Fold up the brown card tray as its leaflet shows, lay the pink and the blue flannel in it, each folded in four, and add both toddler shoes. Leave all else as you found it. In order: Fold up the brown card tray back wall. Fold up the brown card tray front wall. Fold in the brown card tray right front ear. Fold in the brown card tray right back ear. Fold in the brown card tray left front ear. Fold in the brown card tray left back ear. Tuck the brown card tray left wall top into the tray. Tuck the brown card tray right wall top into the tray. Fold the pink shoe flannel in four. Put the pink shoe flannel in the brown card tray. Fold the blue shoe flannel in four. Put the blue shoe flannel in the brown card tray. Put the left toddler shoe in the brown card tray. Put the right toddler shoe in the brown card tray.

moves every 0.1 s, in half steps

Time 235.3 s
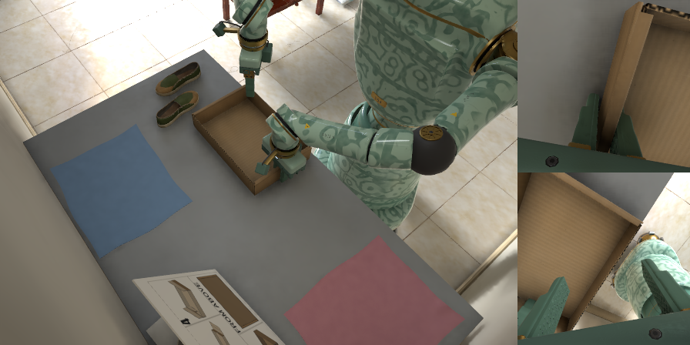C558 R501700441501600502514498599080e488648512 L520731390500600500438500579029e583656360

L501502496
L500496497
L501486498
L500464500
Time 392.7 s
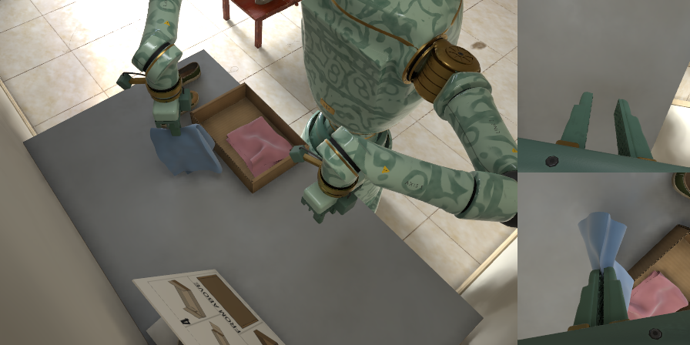C558 R457691393500600499498501600003e462634466 L538692344501600500580499561025e609645329

R498498516500530500500
R498498516500530500500
R501498516500532500500
R501500516500532500500
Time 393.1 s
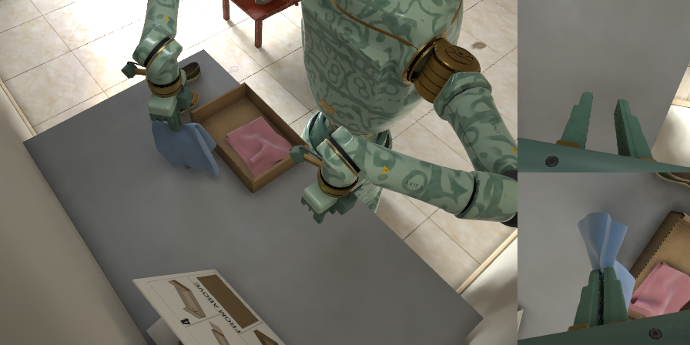C558 R457691397500600499521501598003e460634470 L538692344501600500580499561025e609645329

R498500516500530500500e489510517
R498498516500530500500
R498498516499530502500
R499498517499530502500
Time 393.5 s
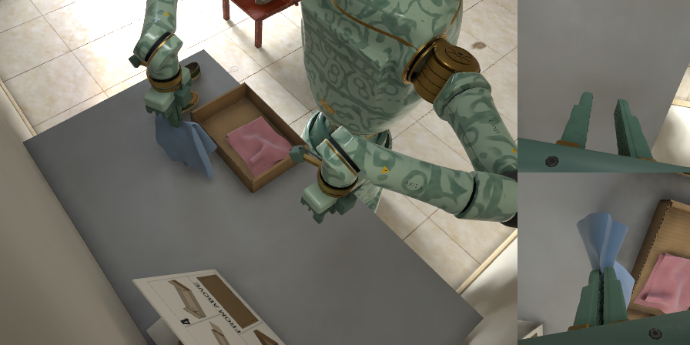C558 R457691400499600499542502591003e458635473 L538692344501600500580499561025e609645329

R499498517500530500500
R498498516500530500500
R499500514500530500500
R499498517500530500500
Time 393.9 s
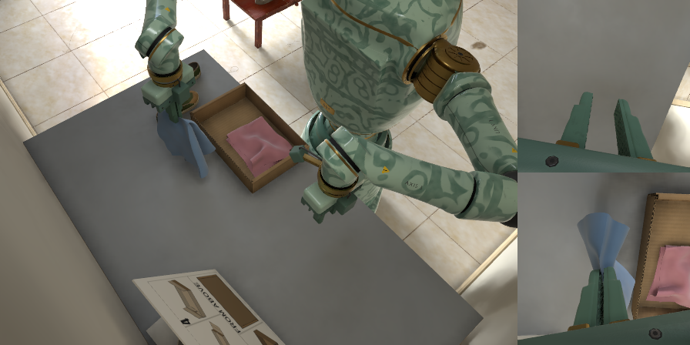C558 R456691403498600498561502579003e457636477 L538692344501600500580499561025e609645329

R499498517500530500500
R498498516500530500500
R500500513500524500500
R500500510500518500500
